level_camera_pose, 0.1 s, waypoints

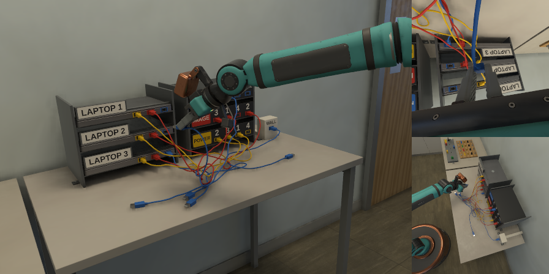R -78 268 1003, -67 63 38, -49 0 -87, 16. Camera 471, -1 30 96, 100 5 0
R480567501433563538451500413016

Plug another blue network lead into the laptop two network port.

R483568515441563550436501423000
